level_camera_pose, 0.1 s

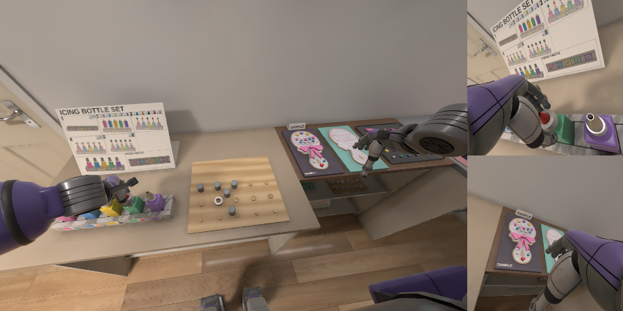R 394 367 312, 0 100 0, 34 0 94, 96, tips 15 -12 123, 21 106 124, 4 106 125, -13 107 122. L -361 487 240, 0 100 0, 64 0 -77, 39, tips 15 -20 124, 24 -74 125, 6 -74 125, -10 -41 66. Base. Camera 1429, 0 75 66, 100 0 0
R599592328500600500534500594096t500500500i500500500m500500500r500500500 L410622310500600500564500423039t500500500i500500500m500500500r500500500 B500500500

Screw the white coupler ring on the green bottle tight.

L410622310500600500593500464039m500501500
